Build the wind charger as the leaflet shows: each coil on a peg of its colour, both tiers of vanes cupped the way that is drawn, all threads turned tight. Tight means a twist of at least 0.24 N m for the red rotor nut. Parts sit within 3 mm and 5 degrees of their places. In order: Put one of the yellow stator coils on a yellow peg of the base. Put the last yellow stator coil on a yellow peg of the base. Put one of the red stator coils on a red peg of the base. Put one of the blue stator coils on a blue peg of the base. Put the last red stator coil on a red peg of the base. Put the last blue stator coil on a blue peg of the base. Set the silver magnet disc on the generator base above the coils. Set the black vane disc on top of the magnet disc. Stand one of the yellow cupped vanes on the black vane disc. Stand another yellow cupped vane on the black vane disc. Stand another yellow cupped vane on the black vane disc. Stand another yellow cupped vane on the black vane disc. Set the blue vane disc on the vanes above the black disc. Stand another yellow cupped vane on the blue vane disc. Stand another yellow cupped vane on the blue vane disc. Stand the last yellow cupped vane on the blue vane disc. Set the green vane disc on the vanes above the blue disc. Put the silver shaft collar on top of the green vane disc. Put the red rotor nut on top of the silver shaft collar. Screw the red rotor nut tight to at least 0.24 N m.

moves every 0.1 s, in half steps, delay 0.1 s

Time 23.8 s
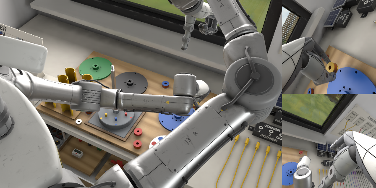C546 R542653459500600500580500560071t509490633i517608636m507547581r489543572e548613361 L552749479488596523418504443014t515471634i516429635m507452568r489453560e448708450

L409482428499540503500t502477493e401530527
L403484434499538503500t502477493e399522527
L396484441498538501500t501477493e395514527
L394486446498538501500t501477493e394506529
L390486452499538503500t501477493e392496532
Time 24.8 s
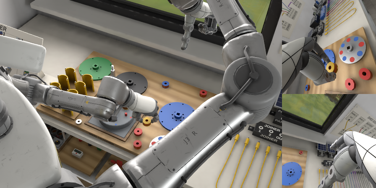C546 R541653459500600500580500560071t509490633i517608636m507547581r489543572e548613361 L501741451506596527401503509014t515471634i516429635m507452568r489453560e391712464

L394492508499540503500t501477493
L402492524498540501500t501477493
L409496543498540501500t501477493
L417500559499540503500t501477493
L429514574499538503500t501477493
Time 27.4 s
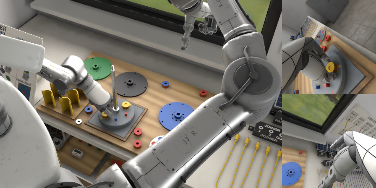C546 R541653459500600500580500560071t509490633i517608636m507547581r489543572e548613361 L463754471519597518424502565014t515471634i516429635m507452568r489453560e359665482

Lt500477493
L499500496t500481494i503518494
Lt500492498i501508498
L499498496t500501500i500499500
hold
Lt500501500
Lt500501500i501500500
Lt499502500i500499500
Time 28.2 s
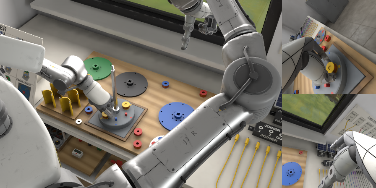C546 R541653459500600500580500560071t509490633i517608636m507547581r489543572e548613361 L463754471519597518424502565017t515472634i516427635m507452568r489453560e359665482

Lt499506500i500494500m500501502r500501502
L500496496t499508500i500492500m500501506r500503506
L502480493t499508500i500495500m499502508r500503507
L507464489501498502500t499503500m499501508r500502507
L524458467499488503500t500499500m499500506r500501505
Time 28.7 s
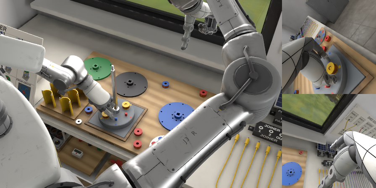C546 R541653459500600500580500560071t509490633i517608636m507547581r489543572e548613361 L463753471519597518424503565027t514479634i516420635m507453573r489456565e358664482

L544462441495478504500r500500504
L561470424493470505500
L573476421493464505500m500500501
L579482425493460503500
L580486434490460502500
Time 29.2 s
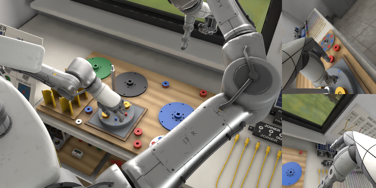C546 R541653459500600500580500559071t509490633i517608636m507547581r489543572e548613361 L475745457511598517413501549026t514479634i516420635m506453579r489456571e363681478

L580490446490462502500
L581496455490462502500
L582500467492462501500
L582506480492462501500
L583510494492462501500
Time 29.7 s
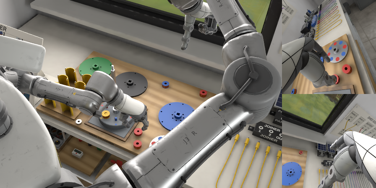C546 R541653459500600500580500560071t509490633i517608636m507547581r489543572e548613361 L495743445504599511401502515026t514479634i516420635m506454579r489456571e385707468

L583512505491462499500
L584514518491462499500
L583516527490462497500
L584518537492460496500
L581518544492460496500
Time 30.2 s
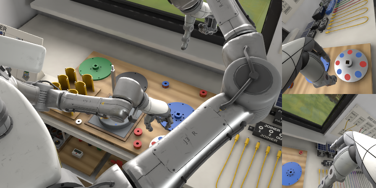C546 R541653459500600500580500560071t509490633i517608636m507547581r489543572e548613361 L517747447501600502402502481026t514479634i516420635m506454579r489456571e407717458

L580516553493462494500
L578516560493462494500
L577516567493462494500
L575512574493462492500
L571508580495462491500
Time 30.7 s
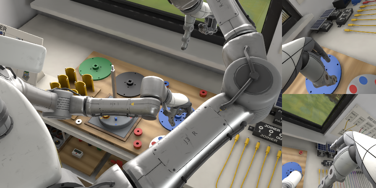C546 R541653459500600500580500560071t509490633i517608636m507547581r489543572e548613361 L538751460505600495414501449026t514479634i516420635m506454579r489456571e426719450

L567502586495460491500e575468495
L560496593495460491500
L556492599496460491500
L551490601496462491500
L546488605498462490500
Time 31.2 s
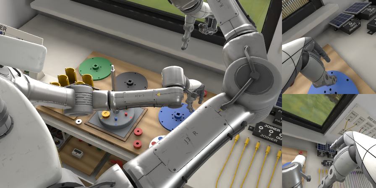C546 R542653459500600500580500560071t509490633i517608636m507547581r489543572e548613361 L555752482513599491437501423026t514479634i516420635m506454579r489456571e445711448

L540494600498462490500
L532502597498462490500
L521520573499468492500
L508534548502476493500
L498528522502486495500
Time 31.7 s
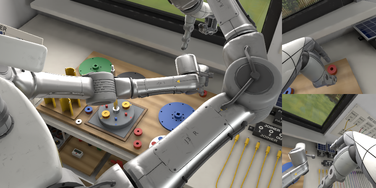C546 R542653459500600500580500559071t509490633i517608636m507547581r489543572e548613361 L566753506523597492464501407026t514479634i516420635m506453579r489456571e465695447

hold
L493498503
hold
hold
hold
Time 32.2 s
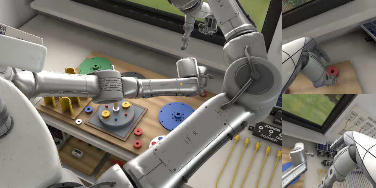C546 R541653459500600500580500560071t509490633i517608636m507547581r489543572e548613361 L567758509525597494470502405026t514479634i516420635m506454579r489456571e469692445

hold
L494494496
L492494496
hold
hold
hold
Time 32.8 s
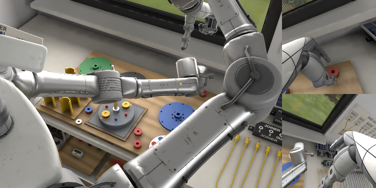C546 R541653459500600500580500560071t509490633i517608636m507547581r489543572e548613361 L566757509525597495470503405026t514479634i516420635m506454579r489456571e468693445

L495506491t500498500i500503500
L494516489t501496500i500505500
L495522491499498498500t501496500i500505500
L496518495t501496500i500505500
L496510495502500499500t501496500i500505500
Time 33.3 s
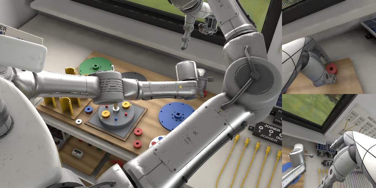C546 R542653459500600500580500560071t509490633i517608636m507547581r489543572e548613361 L566761509526596494471502404020t514475634i516424636m506454579r489456571e470692444

Li500505500
Lt500501500i500505500
Lt500499500i500502500
Lt501491498i501509497m500499499r500500499
Lt501482496i502516495m500500497r500500497
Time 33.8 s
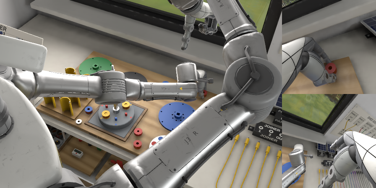C546 R542653459500600500580500560071t509490633i517608636m507547581r489543572e548613361 L567763509526597495470503405017t515474634i517428636m506453579r489456571e472690442

Lt502476493i503522492m500500496
Lt502477493i503520493r500500497
Lt502477493i503521493m500500497r500500497
Lt502478493m500500497r500500497
Lt502478493m500500497r500500497
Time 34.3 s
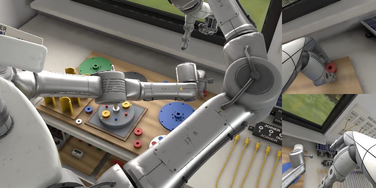C546 R542653459500600500580500560071t509490633i517608636m507547581r489543572e548613361 L567763509526597495471503404014t515471634i517430635m507453575r489456566e472691442

Lt502478494m500500497r500499497
L492494495t502478494m500500497r500499497
L489492493t502478494m500500497r500499497
Lt502478494m500499497
Lt502478493r500499498
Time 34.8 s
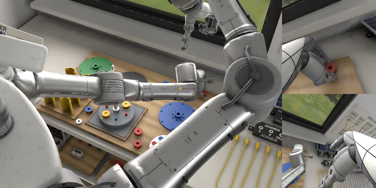C546 R542653459500600500580500560071t509490633i517608636m507547581r489543572e548613361 L566762509526597495471503404014t515471634i516430635m507453570r489455562e471692443

Lt502478493
Lt502478493m500499499r499499499
L497490493t501478493
L495480493t501478493
L494462489t501478494
L488438485t501478494
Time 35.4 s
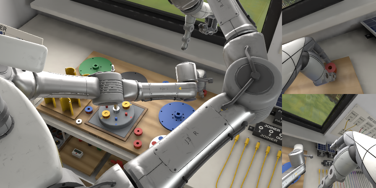C546 R542653459500600500580500560071t509490633i517608636m507547581r489543572e548613361 L566761508526596495470503405014t515471634i516430635m507451568r488454560e469693444

L482420470500502500500t501478494e453532524
L470416449498504501500t501478493
L458426428498508501500t501478493
L447436417500510500500t501478493
L439452412500512500500t501478493
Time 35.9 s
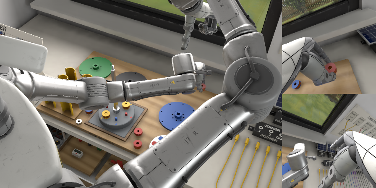C546 R542653459500600500580500560071t509490633i517608636m507547581r489543572e548613361 L560743499526596494468503405014t515471634i516430635m507451568r488454560e455705448

L435460413499512503500t501478493e441544490
L427468419499514503500t501478493
L418470428499518503500t501478493
L407468447499522503500t501478493
L401462469498526501500t501478493e418520520
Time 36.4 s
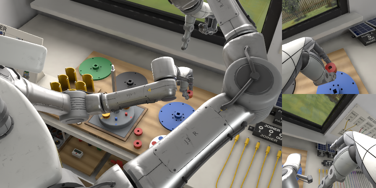C546 R542653459500600500580500560071t509490633i517608636m507547581r489543572e548613361 L543733479525596492458504409014t515471634i516430635m507451568r488454560e437718445

L397462494498528501500t501478493e412508538
L398462519499530503500t501478493e411494546
L401462537499530503500t501478493e411484553
L403464549499530503500t501478493
L405470555498532501500t500478493
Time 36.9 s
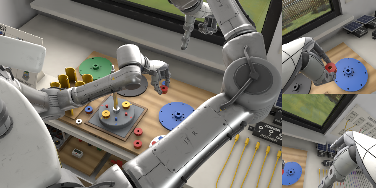C546 R541653459500600500580500560071t509490633i517608636m507547581r489543572e548613361 L517724479522597487438504422014t515471634i516430635m507451568r488454560e413720453

L404474557498534501500t500478493
L401484554498534501500t500478493
L400496546500536500500t500478493
L401514531500538500500t500478493
L401534509500538500500t500478493
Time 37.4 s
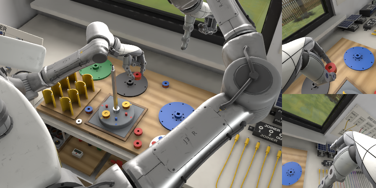C546 R541653459500600500580500560071t509490633i517608636m507547581r489543572e548613361 L492720492517597480418503444014t515471634i516430635m507451568r488454560e387712464

L406552488499536503500t500478493
L416564470501534502500t500478493
L427572459500532500500t500478493e433502463
L437578453498530501500t500478493e447508460
L452576458498526501500t500478493
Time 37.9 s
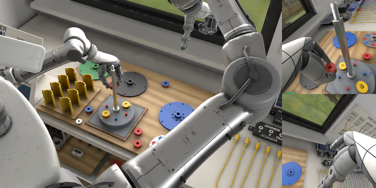C546 R541653459500600500580500560071t509490633i517608636m507547581r489543572e548613360 L469734489510597477404503472014t515471634i516430635m507451568r488454560e363708459

L470568471500520500500t500478493
L485548484500512500500t500478493
L495522491t500478493
Lt500478493
Lt500478493
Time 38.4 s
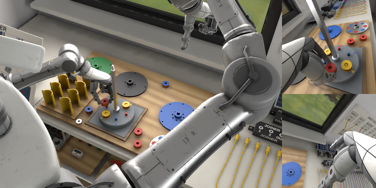C546 R541653459500600500580500560071t509490633i517608636m507547581r489543572e548613361 L462748483506596475401503487014t515471634i516430635m507451568r488454560e357709453

Lt499478493
Lt499478493
Lt499478493
L504498500t499478493
L507500502t499478493
Lt499478493
Lt499478493
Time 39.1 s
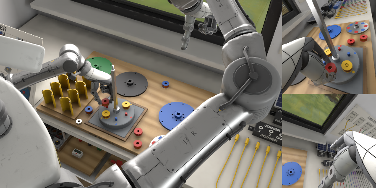C546 R541653459500600500580500560071t509490633i517608636m507547581r489543572e548613361 L463749483506597475401503487014t515471634i516430635m507451568r488454560e358709453

Lt499478493
Lt499478493
Lt499478493
L500500496t499478493
L502502495t499478493
L500502496t499478493
L501504497t499478493
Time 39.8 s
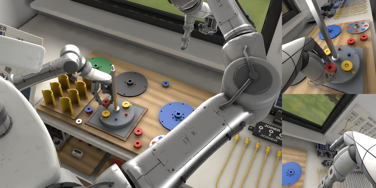C546 R541653459500600500580500560071t509490633i517608636m507547581r489543572e548613361 L463749483506597475401503487014t515471634i516430635m507451568r488454560e358710453

L499508498t499478493
L499512498t499478493
L499514496t499478493
L499512496t498478493
L499508496t498478493
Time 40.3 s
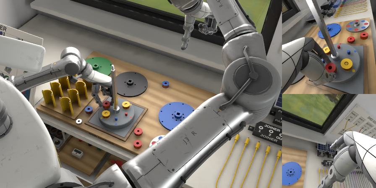C546 R541653459500600500580500560071t509490633i517608636m507547581r489543572e548613361 L463752483506597475401503487014t515471634i516430635m507451568r488454560e358711452

L499506496t498478493
Lt498478493
Lt498479493
L499498498t498479493
Lt498479493
Lt498484495i503517495
Lt499494499i501506499
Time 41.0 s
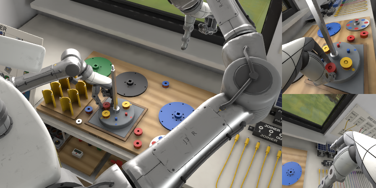C546 R541653459500600500580500560071t509490633i517608636m507547581r489543572e548613361 L463754483506597475401503487014t515471634i516429635m507451568r488454560e359711452

L499496496t500501500i500499500
hold
L499496498i500499500
Lt500501500
Lt500503500i500498500
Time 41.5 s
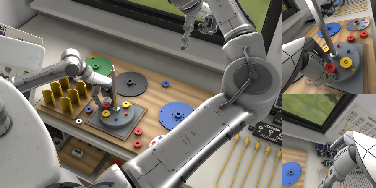C546 R541653459500600500580500560071t509490633i517608636m507547581r489543572e548613361 L463754483506597475401503487017t515473634i516427635m507451568r488454560e358711452

L500496496t499507500i500493500m500501504r500501503
L500492496t499506500m500501506r500501506
L499480496503498501500t499503500m500500506r500501507
L496468500504496500500m500500507r501501506
L490466502510488503500m500500506r501501505
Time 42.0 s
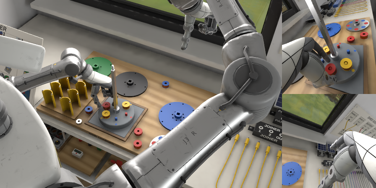C546 R541653459500600500580500560071t509490633i517608636m507547581r489543572e548613361 L463752483506597475401503486026t514479634i516420636m507452573r488455565e358711452

L483470506514478503500m500501505r501501504
L480472510519472506500m500500502
L482476513521470505500m500500502
L486484518522470507500m500500501
L485494523522468509500
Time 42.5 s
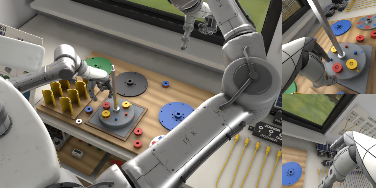C546 R541653459500600500580500560071t509490633i517608636m507547581r489543572e548613361 L459745486506599489405502468026t514478634i516420636m507453579r490456571e354712448

L482510520521468511500
L477524513521468511500
L471536496519470512500
L463540480520470514500
L458542469518468514500
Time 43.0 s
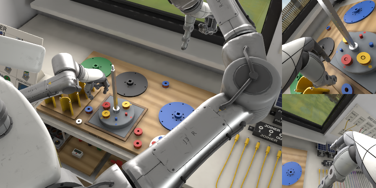C546 R542653459500600500580500560071t509490633i517608636m507547581r489543572e548613361 L454748491498600507417503444026t514478634i516419636m507453580r490456571e356719437

L459538466518470514500
L470530471514474514500
L481520479511480513500
L494508489507488508500
L499502496
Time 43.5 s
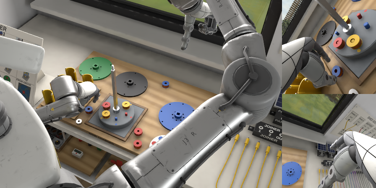C546 R541653459500600500580500560071t509490633i517608636m507547581r489543572e548613361 L445757485484597518433503426026t514478634i516419636m507453580r490456571e359727420

hold
hold
L499510496t500499500i500502500
L499520496498502501500t501496501i500506500
L499524496
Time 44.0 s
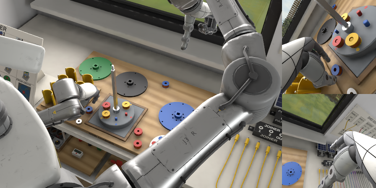C546 R541653459500600500580500560071t509490633i517608636m507547581r489543572e548613361 L444758485482596519434503425026t514478634i516420636m507453580r490456571e359728419

L499520498t501496500i500506500
L499514498t501495500i500506500
Lt501495500i500506500
Li500506500
Lt500493498i501509498m500500499r500500499
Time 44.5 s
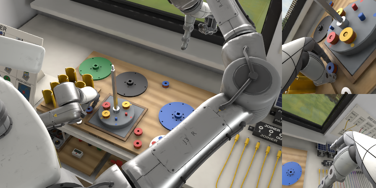C546 R541653459500600500580500560071t509490633i517608636m507547581r489543572e548613361 L444763485482597519434502425017t515473635i516427636m507453580r490456571e359728418

Lt501484495i502517494m500500497r500500497
Lt502477492i504523491m500500496
Lt502477493r500500497
Lt502479494i503518494m500500497r500500497
Lt501487497i501512497m500500497r500500497
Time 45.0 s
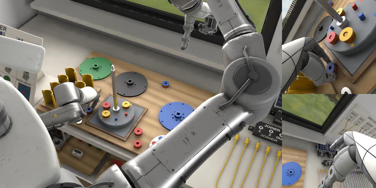C546 R541653459500600500580500560071t509490633i517608636m507547581r489543572e548613361 L444763485482597519434502425014t515472634i517430635m507453576r490456568e359728418

Lt500489498i500509498m500500497r500500497
Rt501504501i500501500 L499494498t501489498m500500497r500500497
Rt501507501i499498500 L499488498t500489498m500500497r500499497
Rt501510501i499494500 L500476496t501489497i502511497m500500497r500499497
Rt502510500i500491500 L504454492t501489497m500500497
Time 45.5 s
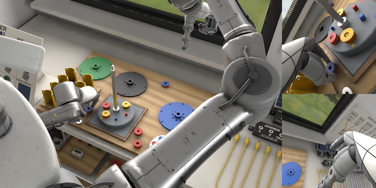C546 R541653459500600500580500560065t510495634i516606636m507547581r489543572e548613361 L444761485482597519434502425015t515472634i516429635m507453572r490456563e359728418

Rt501510500i500490500 L507434485t501489497m500499497r499499498
Rt501509500i500490500 L521424464t501488497i502512497
R498502494t502509500i500490500 L534428442500502500500t501485497i502514496r499499499
R486528490505496502500t502510500i500491500 L548448424500504500500t501483496i502516495
R472560487508492505500t501509500i500491500 L559468414501506502500t501481495i502518494r500499500
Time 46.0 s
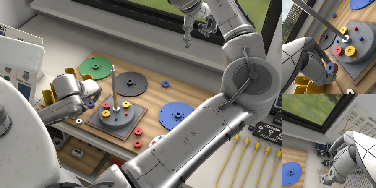C546 R541654459500600500580500560043t512510634i516590636m507547581r489543572e548613361 L449745477483597519433503426015t515472634i517429635m507452568r489454560e364729421

R459588483511490507500t502509500i500495500 L569488412499508503500t501479494i503521493
R452600482512490508500t501507500i500495500 L575500416498512501500t502477493i504523492
R449606478512488510500t500501500i500496500e525582482 L585508430500516500500t502477493
R449606479513486512500t500501500 L590510449500520500500t502477493
R451606478513486512500t500499500i500497500 L588508478500528500500t502477493
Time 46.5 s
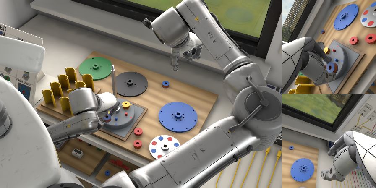C546 R530677456493599510574499567029t513519634i516582636m507547581r489543572e554627356 L468744458484596521426502433014t515471634i516430635m507452568r489453560e380735416

R455608476513486512500t500506499i500492498m500500498r500500499 L577506505497532499500t502477493e541496553
R456608474513486512500t500502500i500499500m500500499 L548498527499534498500t501477493e512488566
R455608472514484514500i500501500 L514494537499534498500t501477493
R455606470515484516500m500500501 L474492538499532498500t501477493
R454608468515484516500r500500501 L449496534499528498500t501477493
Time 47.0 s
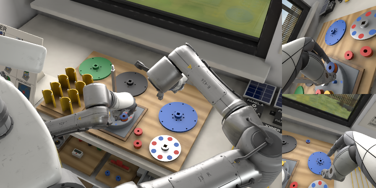C546 R518705450480596519565498576025t514522634i517579636m507547579r489543571e558649348 L482745462490596525410502456014t515471634i516430635m507452568r489453560e387733428

R454606468512486515500 L453512522499518498500t501477493
R453606471509486514500 L470526511499508498500t501477493
R452608475509488512500 L488522502t501477493
R453608477509490512500 Lt500484496i502516496m500499499
R451606478508490510500 Lt500490498i502510498r500500499
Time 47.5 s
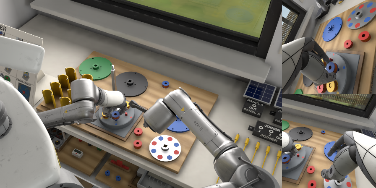C546 R505733444466591525556498583026t514521634i516580636m507547580r489543572e557671339 L474749466493597525406502466014t515471634i516430635m507452568r489453560e372728432

R452604480508490510500 Lt500490498
R462592484507492508500 Lt500490498i502511497
R474572488505494507500 L497498499t499489498
R489540493 Lt500489497
R496516495 L499498498t500488497
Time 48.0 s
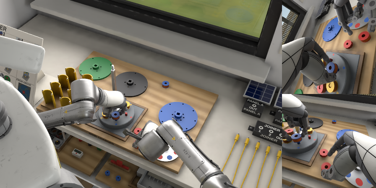C546 R496756441458587526549498587026t514521634i516580636m507547580r489543572e550689334 L474749466494597525406503466016t515472634i517430636m507451567r489453560e372728431

Lt500488497
Lt500489497
Lt499489497
Lt499489497
R501496497 Lt499489497
Lt499489497
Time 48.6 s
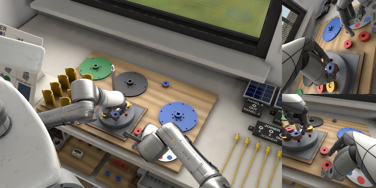C546 R495757440458587526550498587026t514521634i516580636m507547580r489543572e549690334 L474749466493597525406502466016t515472634i517430636m507451567r489453560e372728431

Lt499489498
Lt499489498
Lt499489498
Lt500488497
R499504498502500499500t501504500i500496500 L499498498500502500500t500488497
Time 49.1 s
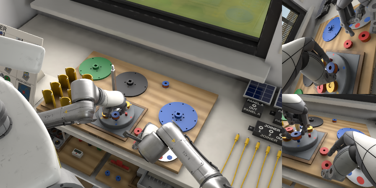C546 R496757440458587526550498587026t514521634i516580636m507547580r489543572e549690334 L474749466493597525406502466016t515472634i517430635m507451567r489453560e372728431

R500516500t501506500i500494500 L502500499t500488497
R498524501 L502502499t499489497
R498526501t501505500i500494500 L501504497t499489497
R497518499t501504500i500494500 L499506498502500499500t499489497
Rt500499500i500494500 L499510498t499489498
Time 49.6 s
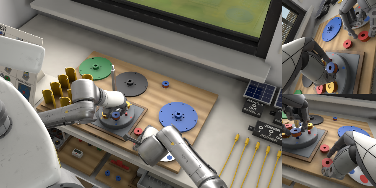C546 R495762441458587527549497587016t515528634i517573636m507547580r489543572e548692334 L474750466494597525406502467016t515472634i517430636m507451567r489453560e372728432

Rt500501500i500498500 L499514498t499489498
Rt501509498i501490497m500500499r500500498 L499514496t499489498
Rt502519495i502483494m500500497r500500497 L499512496t500488497
Rt502524493i503477492m500500496r500500497 L499508498t500488497
Rt502524493i503479493r500500497 Lt500488497
